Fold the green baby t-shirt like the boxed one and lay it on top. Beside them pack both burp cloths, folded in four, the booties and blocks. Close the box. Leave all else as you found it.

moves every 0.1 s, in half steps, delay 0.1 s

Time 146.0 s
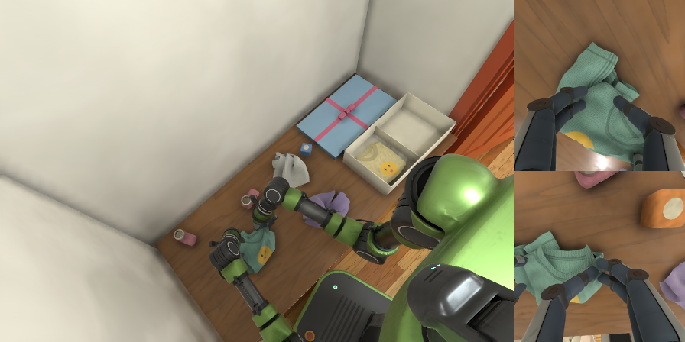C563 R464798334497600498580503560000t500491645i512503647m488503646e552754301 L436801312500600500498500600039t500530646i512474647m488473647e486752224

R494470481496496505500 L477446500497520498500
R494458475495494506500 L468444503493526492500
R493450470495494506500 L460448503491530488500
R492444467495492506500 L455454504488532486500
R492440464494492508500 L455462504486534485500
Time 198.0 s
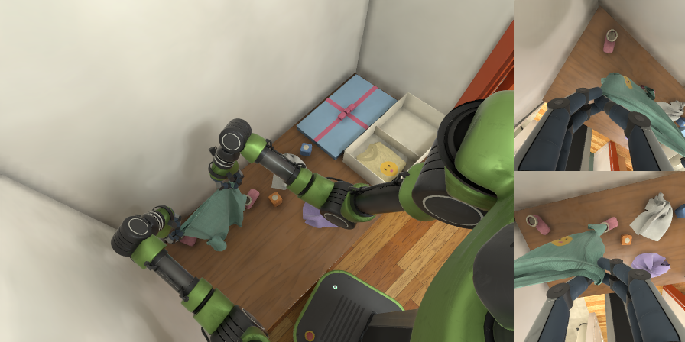C563 R444731349500600500581500558000t500495646i512506648m488504647e527706317 L401731311500600499528501596000t500501644i512496646m488499646e460697239

hold
hold
hold
hold
hold
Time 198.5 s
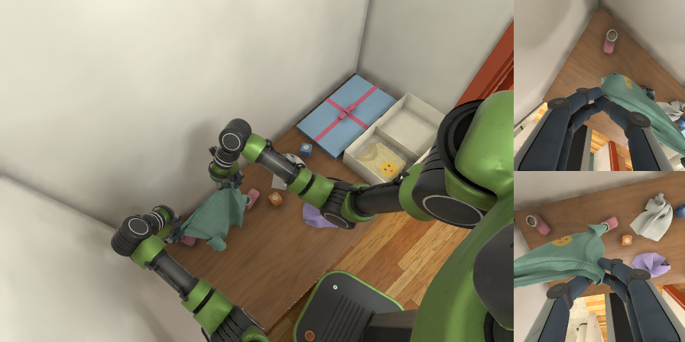C563 R444731349500600500581500558000t500495646i512506648m488504647e527706317 L401731311500600499528501596000t500501644i512496646m488499646e460697239

hold
hold
hold
hold
hold
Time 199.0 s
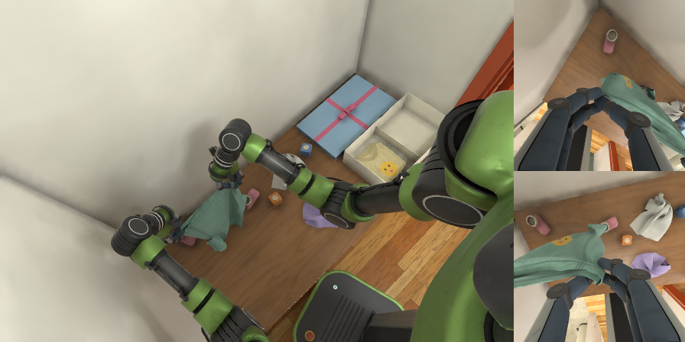C563 R444731349500600500581500558000t500495646i512506648m488504647e527706317 L401731311500600499528501596000t500501644i512496646m488499646e460697239

hold
R515498484 L514498485
R530500470 L528500469
R548504449 L547504448
R562506437 L560508433
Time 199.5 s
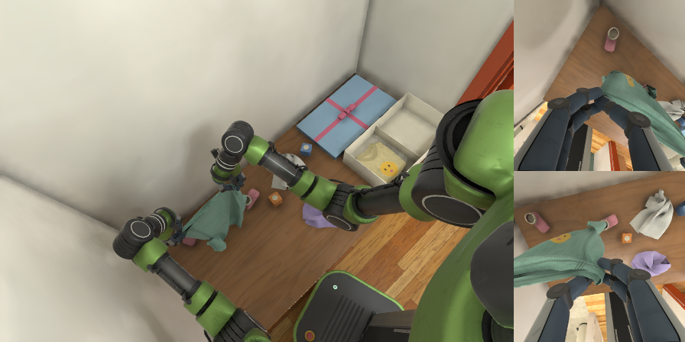C563 R446731346500600500581500558000t500495646i512506648m488504647e529707315 L404731308500600499528501596000t500501644i512496646m488499646e461699238

R569514427 L568514426
R568522426 L568522426
R563536430 L564536431
R558548436 L559550434
R554562441 L554562441
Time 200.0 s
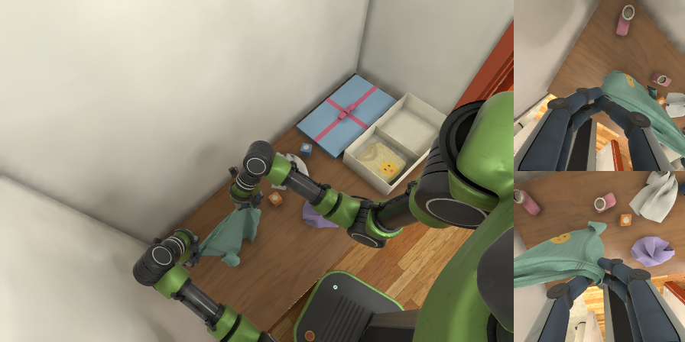C563 R460736331499600500581500558000t500495646i512506648m488504647e544713305 L417736293500600500528500596000t500501645i512496646m488499646e474708226

R552568444 L550568443
R551572446 L548570446
R550572447 L550572447
R550572447 L550572447
R548572446 L550574447
